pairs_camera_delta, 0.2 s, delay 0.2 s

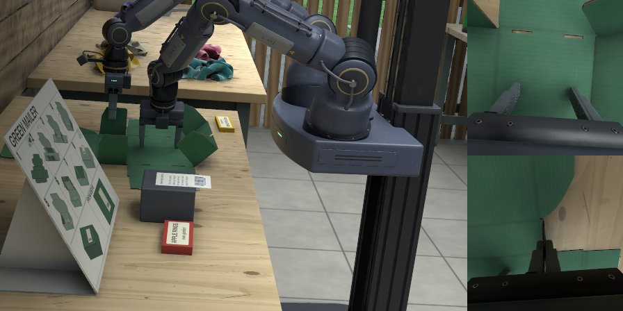R -330 -112 2117, -10 95 30, -13 -31 94, 2. L -196 -35 2054, -12 78 62, 99 4 15, 80. Base. Camera 637, 9 -95 -31

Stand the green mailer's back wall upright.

R: position x=+38 y=-14 z=+2 rotation rx=+0.4 ry=+0.5 rz=-0.5 grip=+1 | L: position x=+2 y=+10 z=+1 rotation rx=-0.5 ry=+0.2 rz=-0.3 grip=+1 | base forward=+0 left=+0 turn_left=+0.0
